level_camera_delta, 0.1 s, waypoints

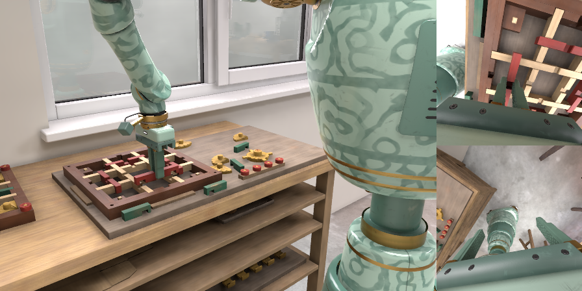R 539 134 1033, 0 100 0, 100 0 -2, 110. L -153 368 861, 1 100 0, -63 1 78, 13. Base. Camera 438, 0 33 94, 100 1 0

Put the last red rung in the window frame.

R499500500500500500500 L500502500500500500487 B500500500
